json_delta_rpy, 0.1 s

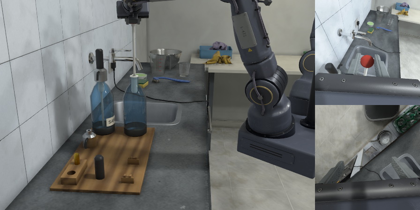R 388 -219 392, 0 0 -100, 0 100 0, 110. L 571 308 474, 67 -57 -48, -64 -77 1, 31. Base. Camera -421 1163 587, 67 -67 -33, -71 -71 0

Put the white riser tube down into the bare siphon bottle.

{"left": {"position": {"x": 0.1, "y": -0.4, "z": -24.2}, "grip": 0.21}}
